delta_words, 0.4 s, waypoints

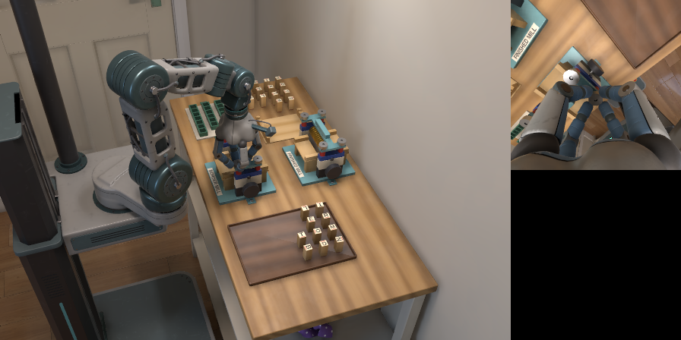R -48 1001 1127, 0 100 0, -94 0 -33, 23, tips 0 -21 158, 21 0 158, 0 21 157, -21 0 158. Base. Camera 1141, 0 68 74, 100 0 0

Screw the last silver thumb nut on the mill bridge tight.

R right 0 cw 3 close 19t500513493i483500490m500484492r517500491 B500500500
